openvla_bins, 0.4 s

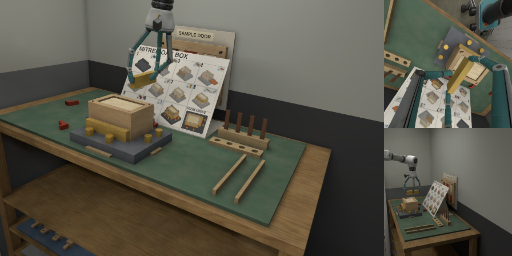R -117 -148 902, -17 88 44, -85 -36 39, 84, tips 0 8 193, 58 33 200, -60 35 200. Base. Camera 456, 8 -92 -39

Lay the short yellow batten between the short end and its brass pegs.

129 195 147 128 127 128 100 128 128 128 128 128 128 128 128 128 128 128 128
